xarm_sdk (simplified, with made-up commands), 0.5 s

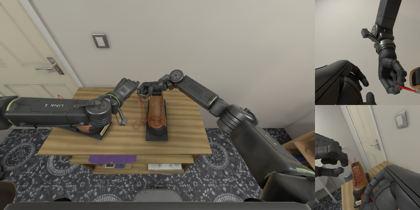R 526 90 298, -64 61 -47, 68 73 1, 0, tips 15 32 91, 16 44 93, 5 37 54, -8 35 48, -18 35 44. L 520 113 360, 78 6 -63, -49 68 -55, 6, tips 14 -26 91, 15 -53 92, 5 -37 62, -9 -34 55, -18 -33 49. Base. Head 0 50. Camera 131 1 714, 64 0 -77, 0 -100 0
right.set_servo_cartesian([526.4, 89.6, 298.1, 178.6, -61.8, 138.0])
right.set_gripper_position(0)
right.move_thumb(14.7, 32.4, 91.4)
right.move_index(15.7, 43.5, 92.7)
right.move_middle(5.4, 37.4, 54.3)
right.move_ring(-8.5, 35.5, 48.3)
right.move_little(-18.0, 34.7, 44.0)
left.set_servo_cartesian([520.4, 113.1, 359.9, -138.9, 33.9, -118.2])
left.set_gripper_position(66)
left.move_thumb(14.5, -25.9, 90.5)
left.move_index(15.0, -52.8, 91.9)
left.move_middle(5.4, -36.7, 61.9)
left.move_ring(-8.6, -34.2, 55.2)
left.move_little(-18.3, -33.3, 49.4)
base.move(0.0, 0.0, 0.0)
head.move(0.1, 50.1)

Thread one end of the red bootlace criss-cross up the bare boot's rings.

right.set_servo_cartesian([527.9, 85.3, 302.9, 179.5, -45.2, 150.2])
right.move_thumb(14.7, 37.5, 88.7)
right.move_index(17.0, 37.8, 89.0)
right.move_middle(5.4, 37.4, 54.2)
right.move_ring(-8.8, 34.9, 48.9)
right.move_little(-17.7, 34.7, 44.0)
left.set_servo_cartesian([503.9, 100.6, 337.9, -140.8, 50.9, -123.8])
left.move_thumb(14.6, -25.4, 90.6)
left.move_index(15.6, -52.9, 92.0)
left.move_middle(5.4, -36.8, 62.1)
left.move_ring(-8.7, -34.2, 55.0)
left.move_little(-18.1, -33.3, 49.3)
base.move(0.0, 0.1, 0.0)
head.move(0.0, 50.0)
